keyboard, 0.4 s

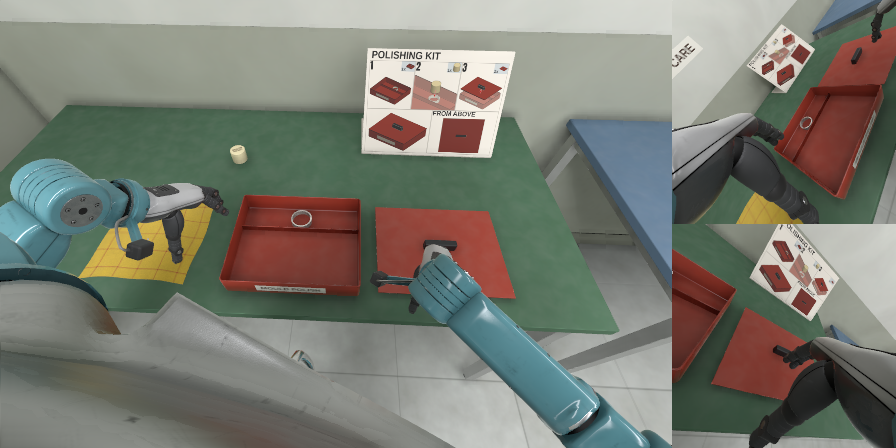R 174 562 265, 0 100 0, 46 0 89, 96, tips 15 -12 123, 23 105 124, 6 106 125. L -245 454 313, 0 100 0, -46 0 -89, 96, tips 15 12 123, 21 -106 124, 4 -106 125. Base. Camera 676, 0 81 59, 100 0 0

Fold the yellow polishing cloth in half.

B 0 8 0.8
